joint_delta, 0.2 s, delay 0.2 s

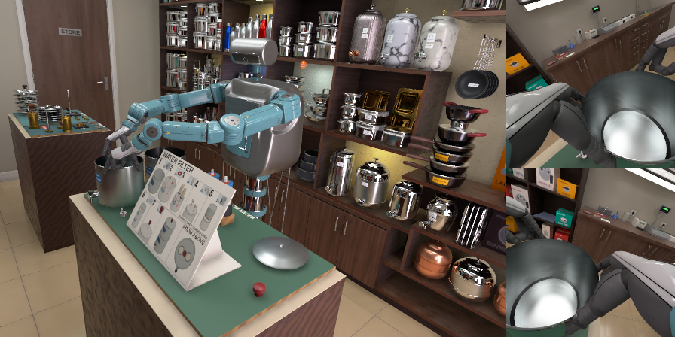R joints 78 26 -77 72 51 -54 69, 659 -114 165, 7 36 -93, 98 -18 0, 70, tips 15 -12 123, 15 103 124, 6 43 75. L joints 78 7 -66 41 67 -50 26, 685 35 166, -5 -35 -93, -99 16 -1, 76, tips 14 15 122, 15 -109 122, 6 -43 74. Torso joints 380. Base. Camera 1022 1258 632, -59 -74 -34, -80 60 7

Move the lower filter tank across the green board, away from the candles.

R500512504511513493492475t513518504i503486503m500501500 L501507503508505490495482t513489503i506515505m500499501 B500500500
